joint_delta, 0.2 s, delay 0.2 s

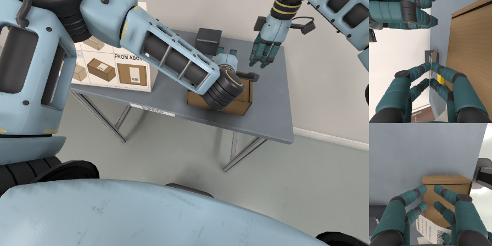R joints 100 17 -86 55 -86 101 39, 588 -121 979, 0 0 -100, -100 0 0, 12, tips 19 -14 131, 19 14 131, -19 14 131, -19 -14 131. L joints 117 11 -117 114 -143 83 -62, 547 -8 986, 94 1 -35, -35 0 -94, 0, tips 19 7 130, 19 -5 131, -19 -8 131, -19 4 131. Torso joints 602. Base. Head 14 60. Camera 119 16 1285, 48 12 -87, 25 -97 0

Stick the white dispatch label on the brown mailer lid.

R500500500500500500500499t500500500i500500500m500500500r500500500 L465427523509535563539501t500494497i500513493m500512494r500488494 B500500500
